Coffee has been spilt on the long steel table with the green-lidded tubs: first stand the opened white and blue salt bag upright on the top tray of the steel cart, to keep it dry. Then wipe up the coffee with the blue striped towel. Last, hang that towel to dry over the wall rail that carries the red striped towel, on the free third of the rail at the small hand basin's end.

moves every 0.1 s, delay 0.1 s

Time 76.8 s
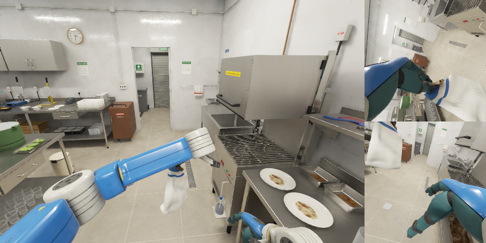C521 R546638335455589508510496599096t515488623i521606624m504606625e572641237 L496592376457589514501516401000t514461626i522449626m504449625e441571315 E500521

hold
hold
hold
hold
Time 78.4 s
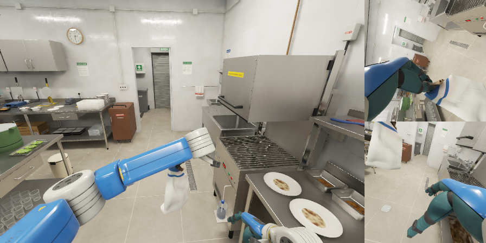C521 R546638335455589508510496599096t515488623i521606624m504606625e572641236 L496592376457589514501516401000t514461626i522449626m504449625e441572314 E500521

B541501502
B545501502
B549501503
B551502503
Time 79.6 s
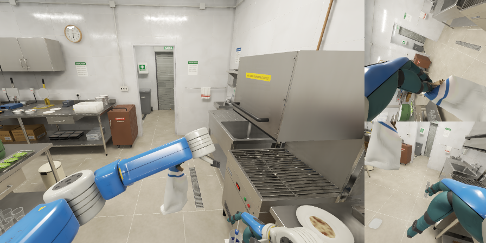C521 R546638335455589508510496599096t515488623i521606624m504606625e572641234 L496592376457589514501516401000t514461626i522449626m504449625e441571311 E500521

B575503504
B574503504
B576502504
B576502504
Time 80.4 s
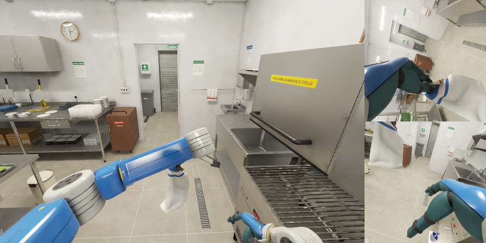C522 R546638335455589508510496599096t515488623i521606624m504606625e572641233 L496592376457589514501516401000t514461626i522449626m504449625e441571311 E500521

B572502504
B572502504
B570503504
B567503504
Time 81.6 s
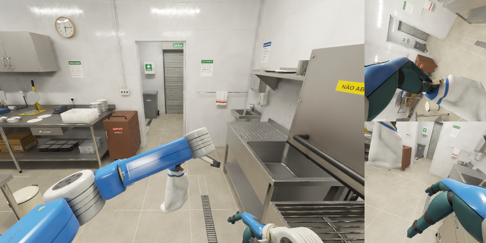C522 R546638335455589508510496599096t515488623i521606624m504606625e572641234 L496592375457589514501516401000t514461626i522449626m504449625e441571312 E500521

B538501502
B534501502
B529501502
B524501501
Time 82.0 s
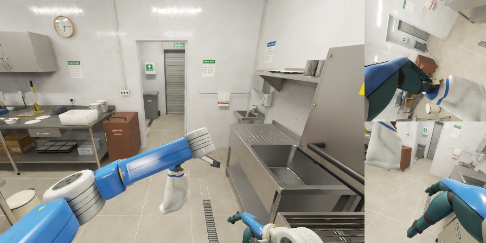C522 R546638335455589508510496599096t515488623i521606624m504606625e572641235 L496592375457589514501516401000t514461626i522449626m504449625e441571313 E500521

B520501501
B515500501
B511500501
B506500500
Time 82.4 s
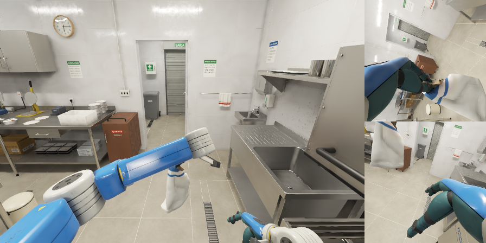C522 R546638335455589508510496599096t515488623i521606624m504606625e572641236 L496592375457589514501516401000t514461626i522449626m504449625e441571314 E500521

hold
B503500500
B508500500
B514500499
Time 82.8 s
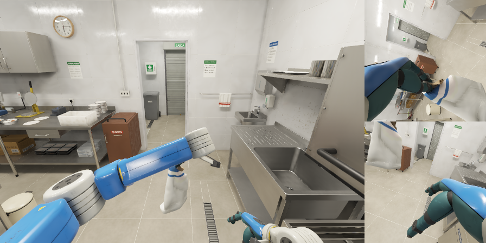C521 R546638335455589508510496599096t515488623i521606624m504606625e572641237 L496592376457589514501516401000t514461626i522449626m504449625e440572315 E500521

B519500499
B524500499
B529500499
B533500498
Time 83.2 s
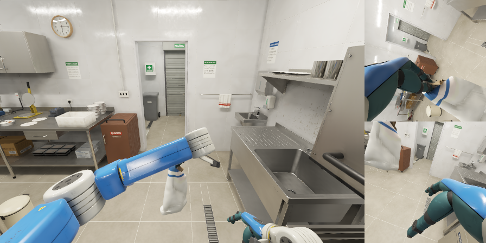C521 R546638335455589508510496599096t515488623i521606624m504606625e572641236 L496592376457589514501516401000t514461626i522449626m504449625e441572314 E500521

B537501498
B541501498
B546500498
B550500497
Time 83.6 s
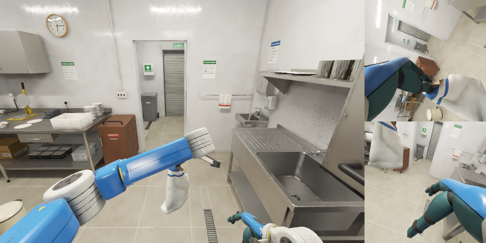C521 R546638335455589508510496599096t515488623i521606624m504606625e572641236 L496592376457589514501516401000t514461626i522449626m504449625e440572314 E500521

B553500497
B556500497
B559500497
B563500497
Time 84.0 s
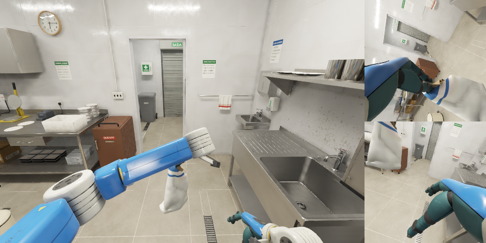C521 R546638335455589508510496599096t515488623i521606624m504606625e572641234 L496592376457589514501516401000t514461626i522449626m504449625e441571312 E500521

B566500497
B568500497
B570500496
B571500496
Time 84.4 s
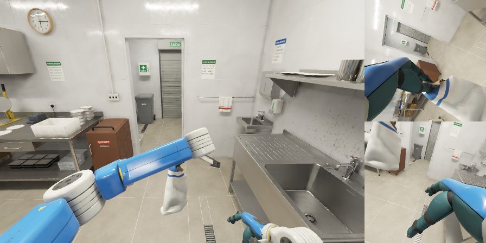C521 R546638335455589508510496599096t515488623i521606624m504606625e572641234 L496592376457589514501516401000t514461626i522449626m504449625e440572312 E500521

B573500496
B575500496
B575500496
B576500496
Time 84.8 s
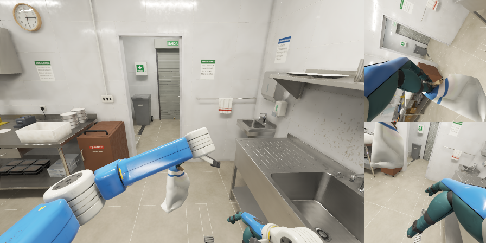C521 R546638335455589508510496599096t515488623i521606624m504606625e572641233 L496592376457589514501516401000t514461626i522449626m504449625e441571311 E500521

B575500497
B576501497
B575501496
B574500496
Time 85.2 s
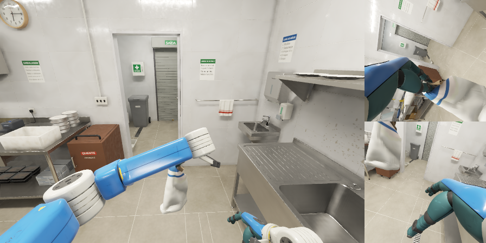C522 R546638335455589508510496599096t515488623i521606624m504606625e572641233 L496592376457589514501516401000t514461626i522449626m504449625e440571311 E500521

B573500496
B572500496
B570500496
B568500497
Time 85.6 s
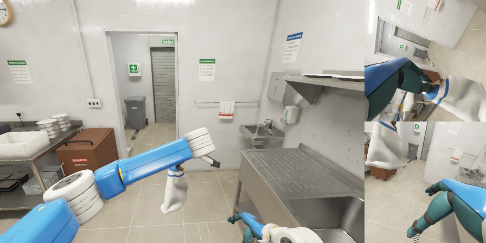C522 R546638335455589508510496599096t515488623i521606624m504606625e572641233 L496592376457589514501516401000t514461626i522449626m504449625e441571311 E500521

B566500497
B564500497
B560500497
B557500497
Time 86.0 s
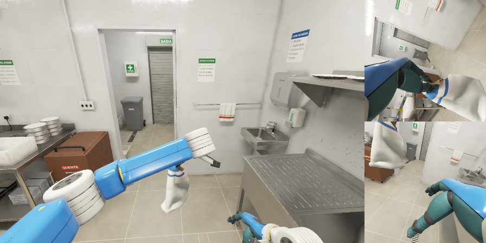C522 R546638335455589508510496599096t515488623i521606624m504606625e572641234 L496592375457589514501516401000t514461626i522449626m504449625e441571311 E500521

B553500497
B550500497
B545500498
B542500498
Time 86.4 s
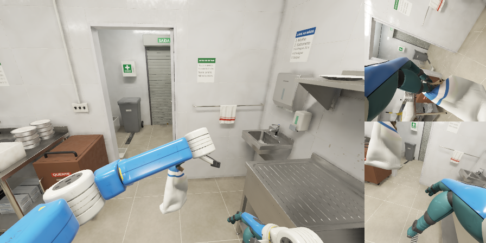C522 R546638335455589508510496599096t515488623i521606624m504606625e572641234 L496592375457589514501516401000t514461626i522449626m504449625e441571312 E500521

B538500498
B533500498
B529501499
B524501499
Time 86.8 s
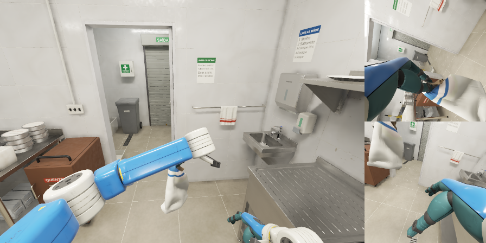C522 R546638335455589508510496599096t515488623i521606624m504606625e572641235 L496592375457589514501516401000t514461626i522449626m504449625e440571313 E500521

B519500499
B514500499
B509500499
B504500500
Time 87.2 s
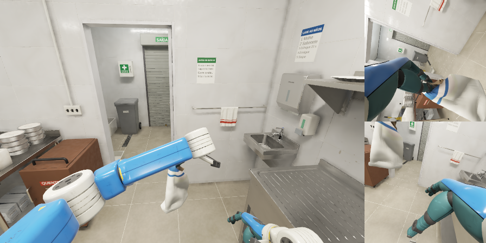C522 R546638335455589508510496599096t515488623i521606624m504606625e572641236 L496592375457589514501516401000t514461626i522449626m504449625e441571314 E500521

B503500500
B506500499
B511501497
B517502496
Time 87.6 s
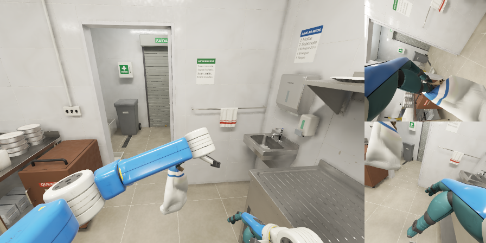C521 R546638335455589508510496599096t515488623i521606624m504606625e572641238 L496592376457589514501516401000t514461626i522449626m504449625e440572316 E500521

B522502494
B527502493
B532503492
B537504491
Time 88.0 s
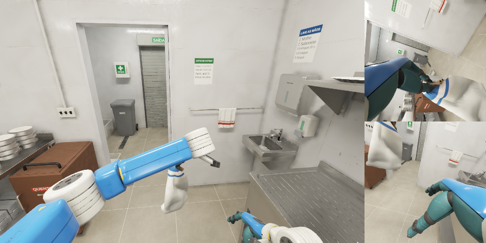C521 R546638335455589508510496599096t515488623i521606624m504606625e572641238 L496592376457589514501516401000t514461626i522449626m504449625e441572315 E500521

B542504489
B546504488
B550504487
B554505486
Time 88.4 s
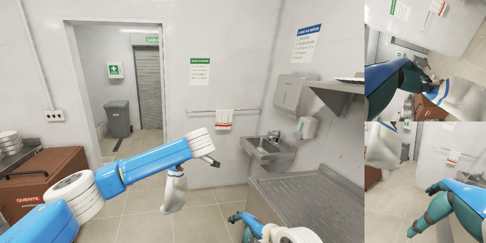C521 R546638335455589508510496599096t515488623i521606624m504606625e572641236 L496592376457589514501516401000t514461626i522449626m504449625e441572313 E500521

B558505485
B561505485
B565505484
B568506483
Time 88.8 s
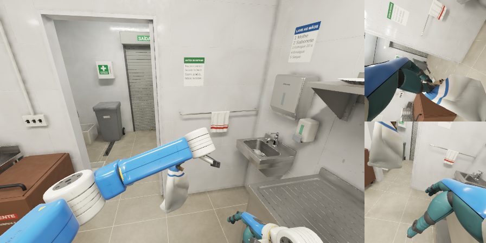C521 R546638335455589508510496599096t515488623i521606624m504606625e573641235 L496592376457589514501516401000t514461626i522449626m504449625e441572312 E500521

B569506482
B570506482
B573506482
B575506482
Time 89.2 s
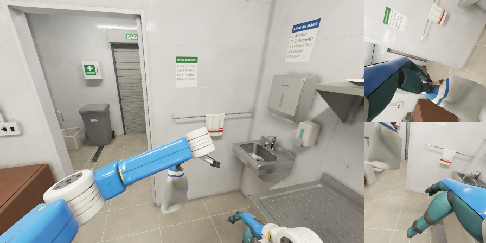C521 R546638335455589508510496599096t515488623i521606624m504606625e573641234 L496592376457589514501516401000t514461626i522449626m504449625e441571311 E500521

B575506481
B574506481
B576506481
B575506481
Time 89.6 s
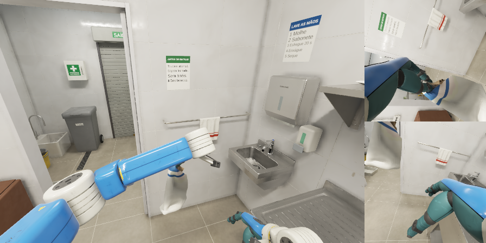C521 R546638335455589508510496599096t515488623i521606624m504606625e573641234 L496592376457589514501516401000t514461626i522449626m504449625e441571310 E500521

B573506481
B573506481
B572506482
B569506483
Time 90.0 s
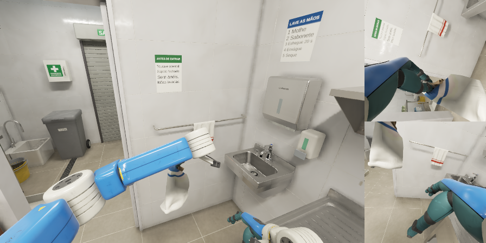C521 R546638335455589508510496599096t515488623i521606624m504606625e573641234 L496592376457589514501516401000t514461626i522449626m504449625e441571311 E500521

B567505483
B563505484
B561505484
B558505485
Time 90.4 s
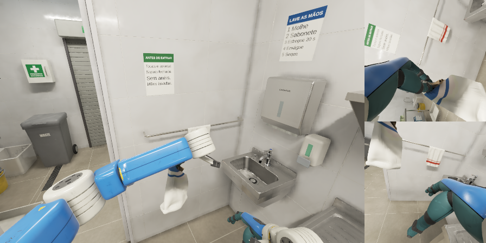C522 R546638335455589508510496599096t515488623i521606624m504606625e573641234 L496592375457589514501516401000t514461626i522449626m504449625e441571311 E500521

B555505486
B550505488
B546504488
B541503489
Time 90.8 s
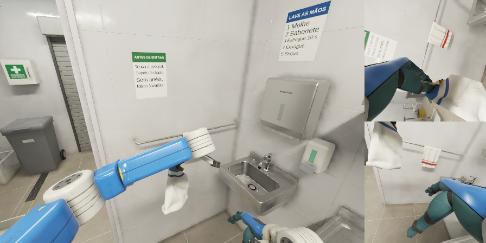C522 R546638335455589508510496599096t515488623i521606624m504606625e572641234 L496592375457589514501516401000t514461626i522449626m504449625e440571312 E500521

B537503491
B532503492
B527503493
B522502494
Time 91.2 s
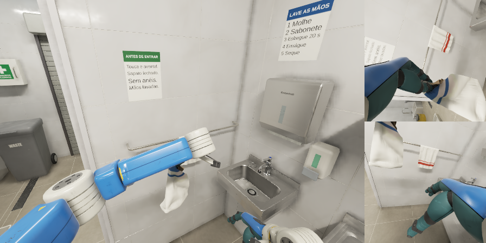C522 R546638335455589508510496599096t515488623i521606624m504606625e572641235 L496592375457589514501516401000t514461626i522449626m504449625e440571313 E500521

B517502496
B512501497
B506501499
hold
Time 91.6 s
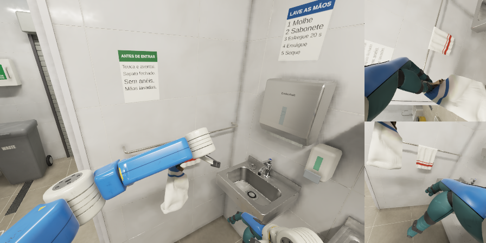C522 R546638335455589508510496599096t515488623i521606624m504606625e572641236 L496592375457589514501516401000t514461626i522449626m504449625e441571314 E500521

hold
hold
hold
hold
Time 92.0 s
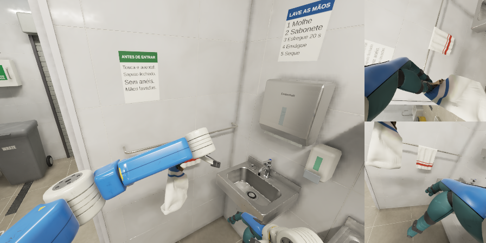C521 R546638335455589508510496599096t515488623i521606624m504606625e572641238 L496592376457589514501516401000t514461626i522449626m504449625e441571316 E500521

hold
hold
hold
hold
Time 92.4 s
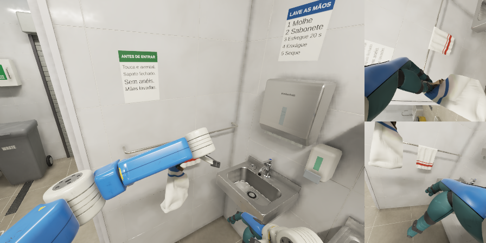C522 R546638335455589508510496599096t515488623i521606624m504606625e572641237 L496592376457589514501516401000t514461626i522449626m504449625e441571315 E500521

hold
hold
hold
hold
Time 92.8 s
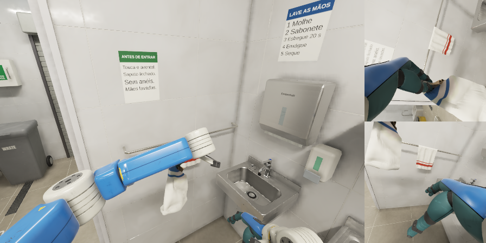C521 R546638335455589508510496599096t515488623i521606624m504606625e572641237 L496592376457589514501516401000t514461626i522449626m504449625e441571315 E500521

hold
hold
hold
hold
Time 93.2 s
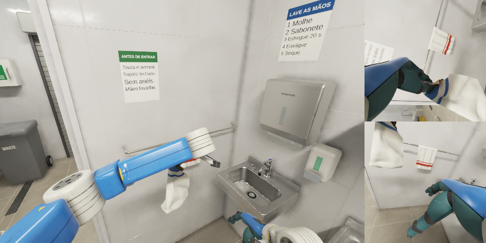C521 R546638335455589508510496599096t515488623i521606624m504606625e572641237 L496592376457589514501516401000t514461626i522449626m504449625e441571315 E500521

hold
hold
hold
hold
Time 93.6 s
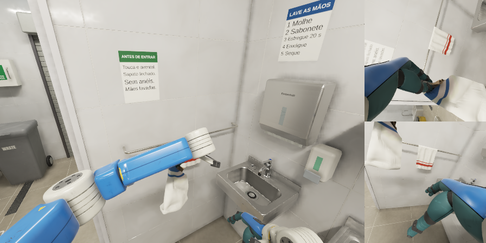C521 R546638335455589508510496599096t515488623i521606624m504606625e572641237 L496592376457589514501516401000t514461626i522449626m504449625e441571315 E500521

hold
hold
hold
hold
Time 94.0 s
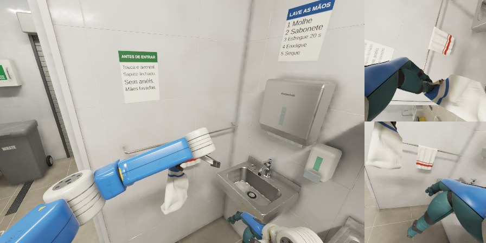C521 R546638335455589508510496599096t515488623i521606624m504606625e572641237 L496592376457589514501516401000t514461626i522449626m504449625e441571315 E500521

hold
hold
hold
hold
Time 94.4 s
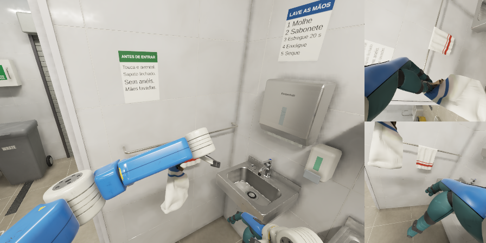C521 R546638335455589508510496599096t515488623i521606624m504606625e572641237 L496592376457589514501516401000t514461626i522449626m504449625e441571315 E500521

hold
hold
hold
hold
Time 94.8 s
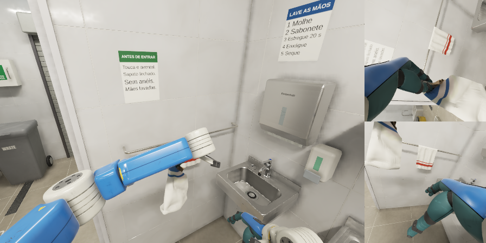C521 R546638335455589508510496599096t515488623i521606624m504606625e572641237 L496592376457589514501516401000t514461626i522449626m504449625e441571315 E500521

hold
hold
hold
hold
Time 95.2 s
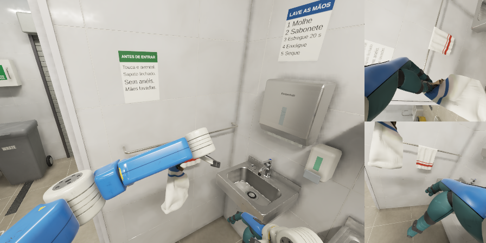C521 R546638335455589508510496599096t515488623i521606624m504606625e572641237 L496592376457589514501516401000t514461626i522449626m504449625e441571315 E500521

hold
hold
hold
hold
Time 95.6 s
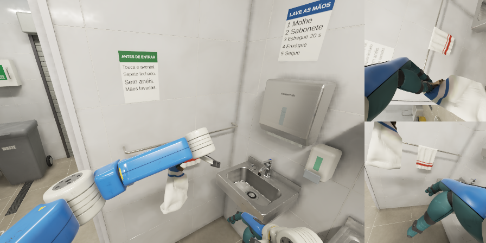C521 R546638335455589508510496599096t515488623i521606624m504606625e572641237 L496592376457589514501516401000t514461626i522449626m504449625e441571315 E500521

hold
hold
hold
hold
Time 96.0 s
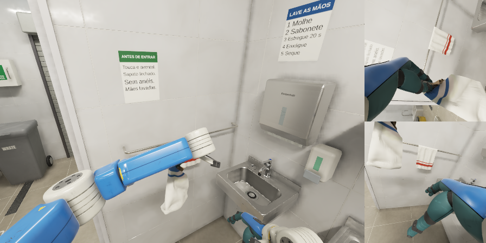C521 R546638335455589508510496599096t515488623i521606624m504606625e572641237 L496592376457589514501516401000t514461626i522449626m504449625e441571315 E500521

hold
hold
hold
hold
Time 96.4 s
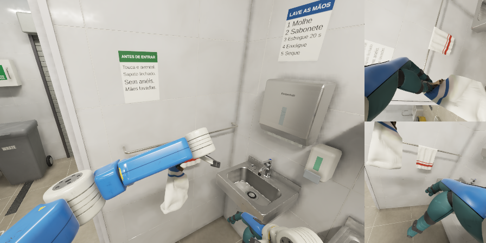C521 R546638335455589508510496599096t515488623i521606624m504606625e572641237 L496592376457589514501516401000t514461626i522449626m504449625e441571315 E500521

hold
hold
hold
hold
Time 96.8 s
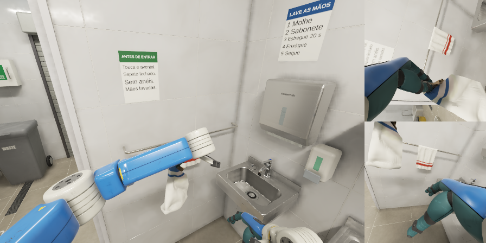C521 R546638335455589508510496599096t515488623i521606624m504606625e572641237 L496592376457589514501516401000t514461626i522449626m504449625e441571315 E500521

hold
hold
hold
hold
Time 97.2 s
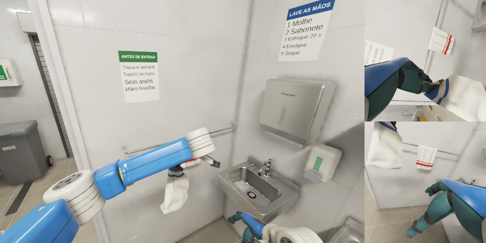C521 R546638335455589508510496599096t515488623i521606624m504606625e572641237 L496592376457589514501516401000t514461626i522449626m504449625e441571315 E500521

hold
hold
hold
hold
hold
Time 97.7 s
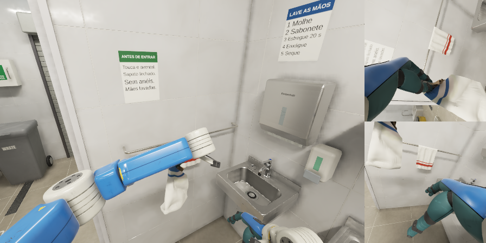C521 R546638335455589508510496599096t515488623i521606624m504606625e572641237 L496592376457589514501516401000t514461626i522449626m504449625e441571315 E500521

hold
hold
hold
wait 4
B504501497
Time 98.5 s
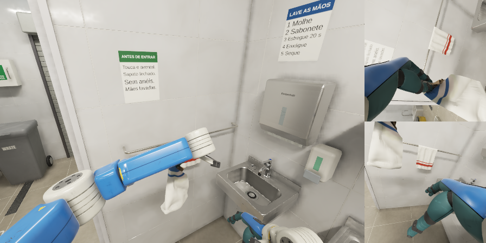C521 R546638335455589508510496599096t515488623i521606624m504606625e572641237 L496592376457589514501516401000t514461626i522449626m504449625e441571315 E500521

B511504493
B520506488
B527508483
B534510479
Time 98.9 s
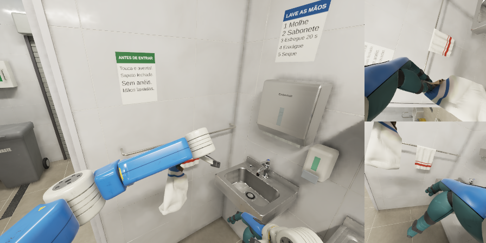C521 R546638336455589508510496599096t515488623i521606624m504606625e571642240 L496592376457589514501516401000t514461626i522449626m504449625e440572317 E500521

B540512475
B546513471
B552515467
B557516464
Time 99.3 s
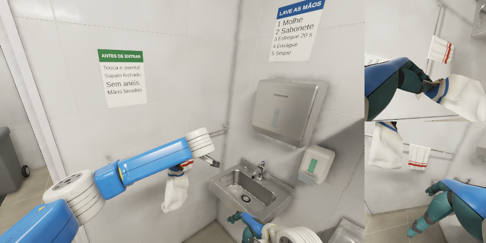C521 R546638335455589508510496599096t515488623i521606624m504606625e572641238 L496592376457589514501516401000t514461626i522449626m504449625e440572315 E500521

B561517462
B565517460
B567518458
B569519456
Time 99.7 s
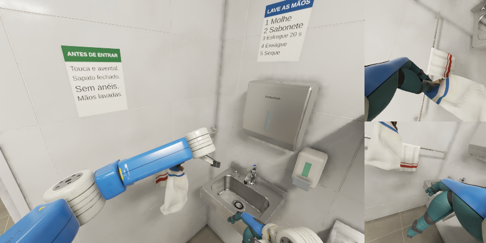C521 R547638335455589508510496599096t515488623i521606624m504606625e572641238 L496592376457589514501516401000t514461626i522449626m504449625e441571316 E500521

B569519457
B569519457
B569519457
B567518458
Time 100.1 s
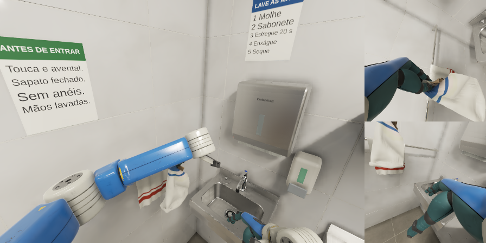C522 R547638335455589508510496599096t515488623i521606624m504606625e573641237 L496592376457589514501516401000t514461626i522449626m504449625e441571315 E500521

B564517460
B560517462
B557516464
B551514468
